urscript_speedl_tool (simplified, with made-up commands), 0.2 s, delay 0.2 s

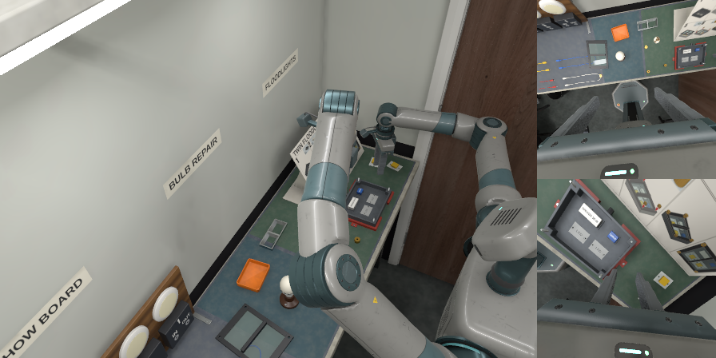R 375 1232 1279, 0 100 -1, -9 1 100, 44. L 112 781 717, 0 100 0, 49 0 87, 128. Base. Camera 1329, -4 71 71, 100 6 0

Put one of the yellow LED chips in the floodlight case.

right: speedl(in_tool([-0.069, 0.196, 0.081, 0.00, 0.00, 1.19]), a=5)
right: rq_move(167)
left: speedl(in_tool([0.000, 0.000, 0.000, 0.00, 0.00, 0.00]), a=5)
left: rq_move(0)
set_base([0.000, 0.000, 0.00])
